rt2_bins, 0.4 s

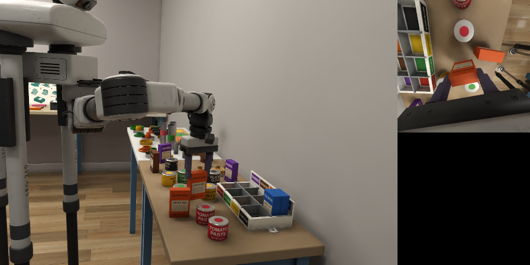R 583 39 121, 0 0 -100, -82 -57 0, 59. Base. Camera 621 -958 452, -4 98 -20, 100 6 6

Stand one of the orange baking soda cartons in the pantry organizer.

0 166 130 135 129 130 184 120 128 128 128
